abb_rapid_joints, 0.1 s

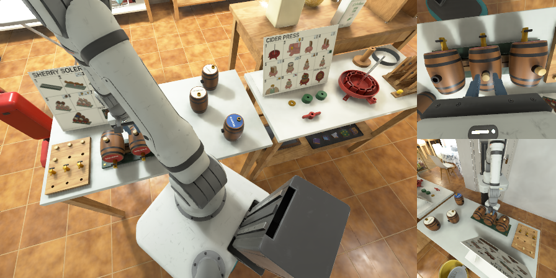R joints 9 32 128 0 21 31, 464 -62 154, 0 0 -100, 64 77 0, 28. Torso joints 600. Base. Head -55 61. Camera -38 96 833, 28 -40 -87, -82 -57 0
MoveAbsJ [8.7,31.7,127.6,0.3,20.7,31.1], vmax, fine, tool0;
g_MoveTo 28.3;
Set_torso [599.7];
Set_base [0.0,0.0,0.0];
Set_head [-55.0,61.0];

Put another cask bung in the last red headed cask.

MoveAbsJ [6.5,29.6,125.5,0.2,24.9,33.4], vmax, fine, tool0;
g_MoveTo 34.5;
